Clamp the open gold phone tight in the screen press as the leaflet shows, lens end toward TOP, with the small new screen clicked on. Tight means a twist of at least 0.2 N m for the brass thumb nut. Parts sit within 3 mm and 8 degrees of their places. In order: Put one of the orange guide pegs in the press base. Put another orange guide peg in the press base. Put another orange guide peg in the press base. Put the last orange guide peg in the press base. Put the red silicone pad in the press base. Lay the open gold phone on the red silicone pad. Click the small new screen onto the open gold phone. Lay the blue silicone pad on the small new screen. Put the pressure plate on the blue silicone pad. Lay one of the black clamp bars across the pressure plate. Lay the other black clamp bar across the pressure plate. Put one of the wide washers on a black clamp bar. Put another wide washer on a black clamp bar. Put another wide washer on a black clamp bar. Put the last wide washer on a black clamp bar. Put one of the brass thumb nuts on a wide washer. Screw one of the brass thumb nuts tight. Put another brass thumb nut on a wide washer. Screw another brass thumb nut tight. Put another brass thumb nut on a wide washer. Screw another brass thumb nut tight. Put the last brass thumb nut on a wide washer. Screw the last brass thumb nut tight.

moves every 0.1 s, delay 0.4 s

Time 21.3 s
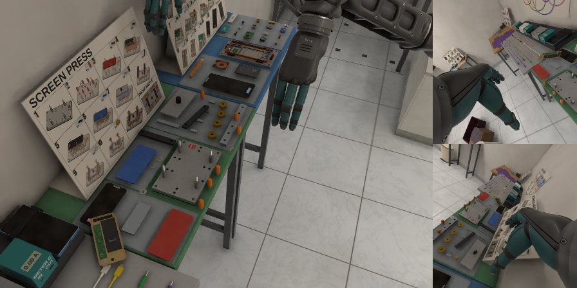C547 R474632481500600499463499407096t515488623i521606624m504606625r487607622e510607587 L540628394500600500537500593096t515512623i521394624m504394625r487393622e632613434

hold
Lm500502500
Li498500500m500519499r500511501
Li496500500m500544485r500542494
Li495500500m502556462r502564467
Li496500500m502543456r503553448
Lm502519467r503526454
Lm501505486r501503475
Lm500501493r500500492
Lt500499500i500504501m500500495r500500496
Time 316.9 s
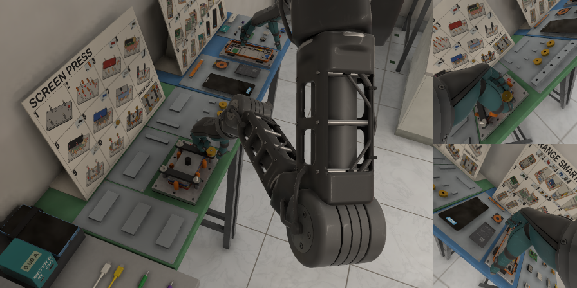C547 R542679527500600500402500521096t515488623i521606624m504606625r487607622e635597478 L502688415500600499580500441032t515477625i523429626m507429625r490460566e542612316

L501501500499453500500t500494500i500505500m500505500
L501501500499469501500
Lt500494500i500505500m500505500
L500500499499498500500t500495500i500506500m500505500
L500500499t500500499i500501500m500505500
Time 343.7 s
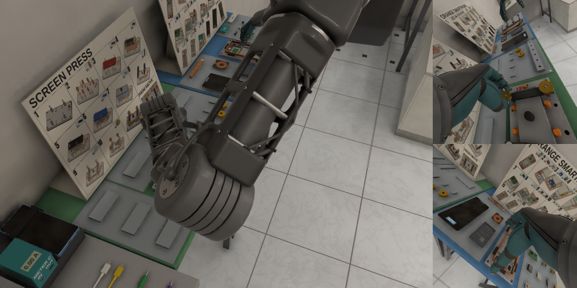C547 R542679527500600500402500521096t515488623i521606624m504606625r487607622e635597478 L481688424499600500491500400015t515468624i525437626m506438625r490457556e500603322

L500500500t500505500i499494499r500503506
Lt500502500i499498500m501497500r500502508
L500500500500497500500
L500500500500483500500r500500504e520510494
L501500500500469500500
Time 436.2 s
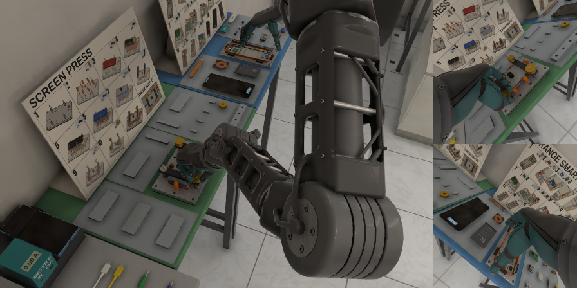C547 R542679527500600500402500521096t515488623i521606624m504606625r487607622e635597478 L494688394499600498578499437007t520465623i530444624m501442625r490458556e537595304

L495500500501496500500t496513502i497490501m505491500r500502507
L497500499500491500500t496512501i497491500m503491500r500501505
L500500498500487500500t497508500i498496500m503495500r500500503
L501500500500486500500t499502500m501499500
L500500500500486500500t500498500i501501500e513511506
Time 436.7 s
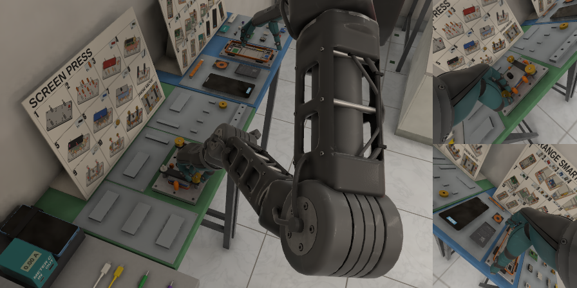C547 R542679527500600500402500521096t515488623i521606624m504606625r487607622e635597478 L494688395500600499578500437017t518468624i526436625m503436625r490459560e536594304

L500500500500485500500
L500500500500485500500m500501500
L500500500499485500500
L500500500499487500500
L500500500500491500500
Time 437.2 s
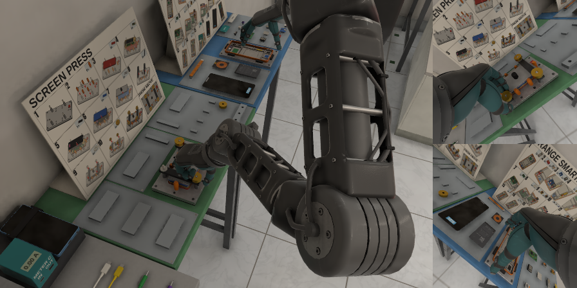C547 R542679527500600500402500521096t515488623i521606624m504606625r487607622e635597478 L493688394500600500589500455035t514479625i523429625m506429625r490460566e542599306

L500500500500495500500
hold
hold
hold
hold
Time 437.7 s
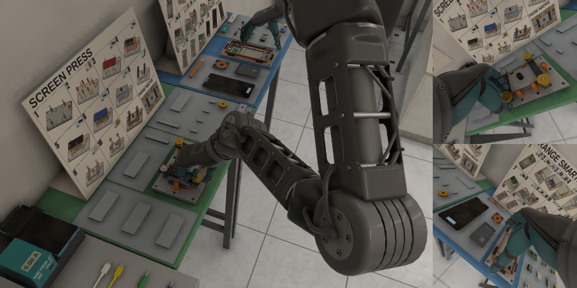C547 R542679527500600500402500521096t515488623i521606624m504606625r487607622e635597478 L493688394500600500597500477032t515477625i524429625m506430625r490460566e550604310

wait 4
L501501499
hold
hold
hold
L500499499
L500499498t500494500i500505500m500505500
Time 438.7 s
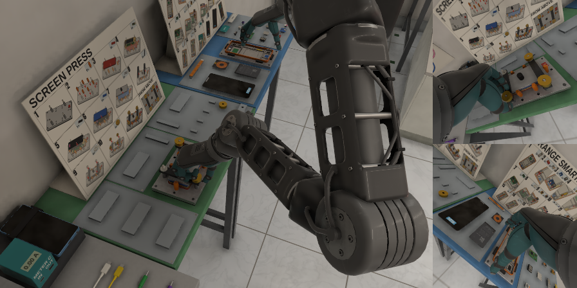C547 R542679527500600500402500521096t515488623i521606624m504606625r487607622e635597478 L493688394500600500598500478032t515477625i524429625m506430625r490460566e550605311

hold
Li500505500m500505500
L500500500t500495500i500506500m500505500
Lt500495500i499501500m500505500
Lt500495500m500505500
Lt500500499m500505500
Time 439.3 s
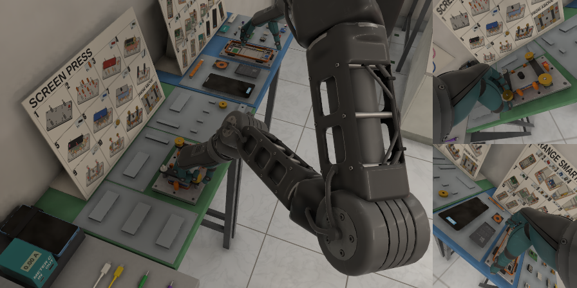C547 R542679527500600500402500521096t515488623i521606624m504606625r487607622e635597478 L494688394500600500598500478025t515473625i524433626m506433625r490460566e550604310

Lt501491497i499507498m500503498
Lt503474490i498515495m499511494r500499498
Lt504466485i498519494m499514492r500500497
L500500500500501500500
L501500502500508500500t504467486i498519494m499514494r500500497
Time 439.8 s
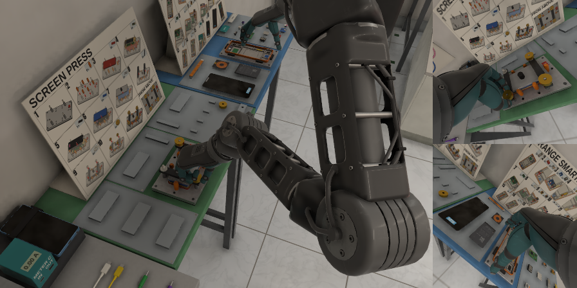C547 R542679527500600500402500521096t515488623i521606624m504606625r487607622e635597478 L493688394500600500598500478018t515470625i523433626m506439626r490460566e550604310

L501499503500515500500t504466484i497521493m499515493r500500497
L502499505500519500500t505462480i496523491m499516492
L504500506501520500500t505458477i496525490m500517491r500499497
L505500508501520500500t504458476i496526489
L505500509501519499500i497527489r500499497
L506499510502513499500t501458476m499515492
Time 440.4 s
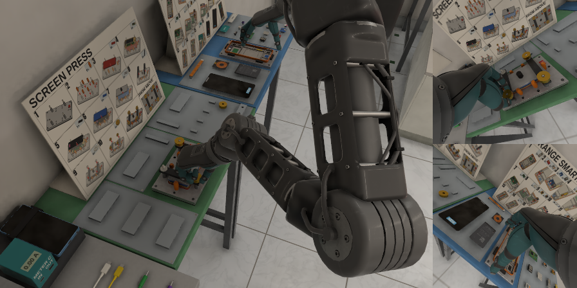C547 R542679527500600500402500521096t515488623i521606624m504606625r487607622e635597478 L493688393500600499595500469014t516467624i524434626m505442624r490460561e547602309

hold
Lt499458476m500514492r500499498
L505499508501502499500
Lt499459477i502529488
hold
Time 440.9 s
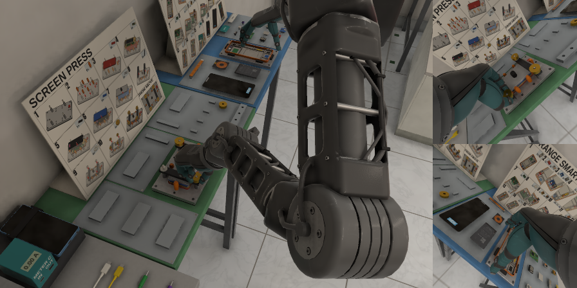C547 R541679526500600500402500521096t515488623i521606624m504606625r487607622e635597478 L493688393499600498582500443013t520467624i519434626m505444624r490459557e539596305

Lt499468485i503524491m501511494r500499500
L503499506t499488496i504509498m501504498r500499500
L501499503502500499500t500501500i502499500m500499500r500501500
L501500502502497499500t500503500i500496500m500497500r500501500
L500500501501494500500t499504500i500494500m499495500
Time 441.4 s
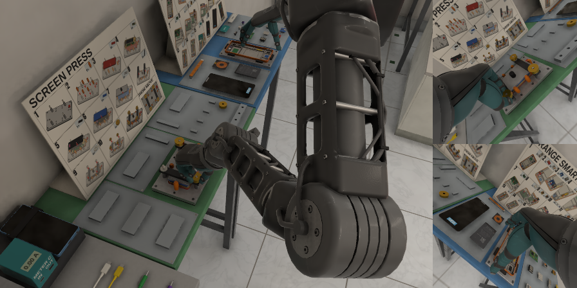C547 R541679527500600500402500521096t515488623i521606624m504606625r487607622e635597478 L493688393499600498581499441012t519466624i515434625m504444624r490458556e538596305

L500500500500490500500t497510500i501491500m500488501r500501505e507506503
L500500500500486500500t496510500i504495500m501486501r500501506
L500500500500485500500t497505500i505501500m503490501r500500507
L501500500500484500500i504505500m503497501r500501506
L500500500500484500500i502505500
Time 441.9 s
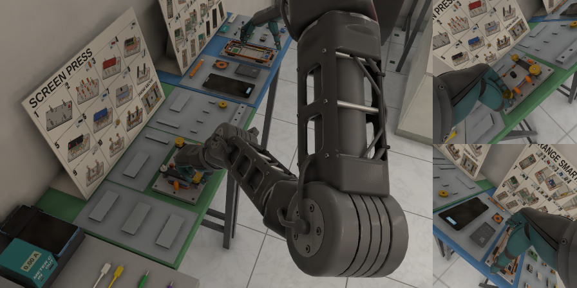C547 R542679527500600500402500521096t515488623i521606624m504606625r487607622e635597478 L493688394500600500583500445020t519470624i518430626m503441624r490458556e539595305

L500500500500485500500t499499500i501502500r500501503
L500500500499490500500
L500500500499494500500
hold
hold
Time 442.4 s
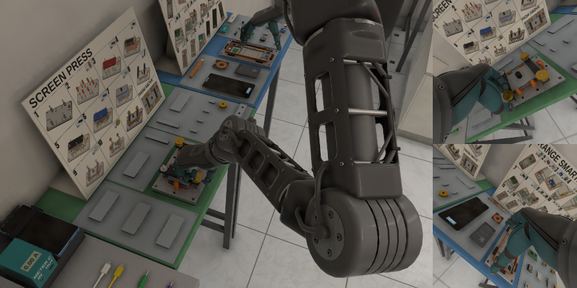C547 R542679527500600500402500521096t515488623i521606624m504606625r487607622e635597478 L493688394500600500595500469034t516478624i523429626m506429626r490460565e546601308

hold
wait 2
L501483501
L501468505500501500500t500502500i500498500m500498500
L503470515500507500500
L506485527500513500500
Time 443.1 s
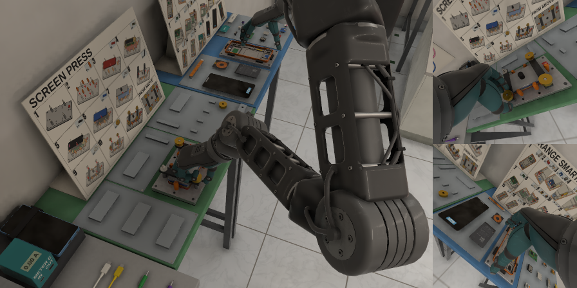C547 R542679527500600500402500521096t515488623i521606624m504606625r487607622e635597478 L493688394500600499598500479033t515477624i523430626m506429626r490460566e550604310

L508498537500516500500e492519512
L509505541501518500500e492524517
L509507542501519500500
L510507543500519500500
L510507543500519500500
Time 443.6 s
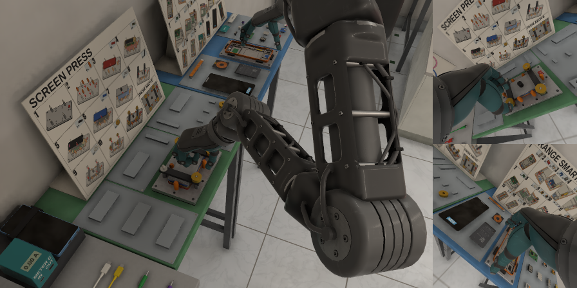C547 R542679527500600500402500521096t515488623i521606624m504606625r487607622e635597478 L495678399500600499595499470036t515479624i523428626m507427626r490460566e548603309

L509508543501519500500
L509508543501519500500
L510508543500519500500
L510507543500519500500
L509507542501519500500
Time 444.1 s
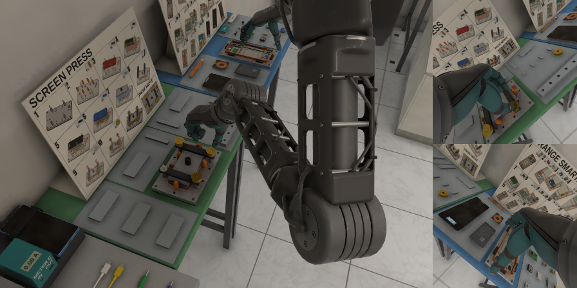C547 R542679527500600500402500521096t515488623i521606624m504606625r487607622e635597478 L499681421500600499581499441036t515479624i523428626m507427626r490460566e543617320

L509507542501519499500
L510508543500518499500e475515532
L510507543500518500500
L509507542500519500500
L510507542501519500500
